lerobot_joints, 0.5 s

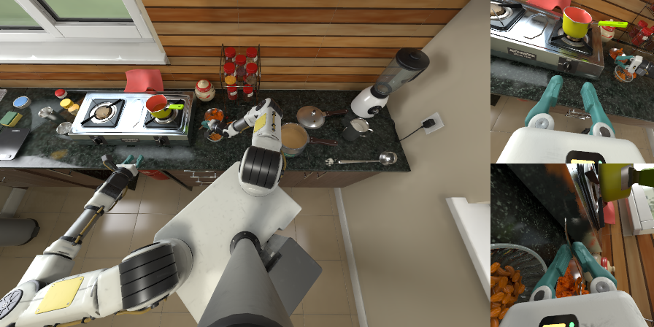R joints 60 104 39 79 -77 -34 80, 563 -268 81, 90 29 -33, 34 3 94, 2. L joints 67 92 62 111 24 -3 -125, 533 110 234, 63 -63 -45, -70 -71 0, 29. Torso joints 887. Camera -17 -40 913, 26 -25 -93, -70 -71 0
{"right_j1.pos": 59.6, "right_j2.pos": 103.7, "right_j3.pos": 38.7, "right_j4.pos": 79.2, "right_j5.pos": -76.9, "right_j6.pos": -34.4, "right_j7.pos": 80.2, "right_grip.pos": 2, "left_j1.pos": 67.0, "left_j2.pos": 91.7, "left_j3.pos": 62.1, "left_j4.pos": 111.0, "left_j5.pos": 23.9, "left_j6.pos": -2.7, "left_j7.pos": -125.4, "left_grip.pos": 40, "t1.pos": 886.8}

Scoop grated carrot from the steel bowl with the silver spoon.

{"right_j1.pos": 62.5, "right_j2.pos": 104.6, "right_j3.pos": 39.5, "right_j4.pos": 85.5, "right_j5.pos": -71.9, "right_j6.pos": -41.3, "right_j7.pos": 65.7, "right_grip.pos": 0, "left_j1.pos": 67.0, "left_j2.pos": 91.7, "left_j3.pos": 62.1, "left_j4.pos": 111.0, "left_j5.pos": 23.9, "left_j6.pos": -2.7, "left_j7.pos": -125.4, "left_grip.pos": 40, "t1.pos": 886.8}
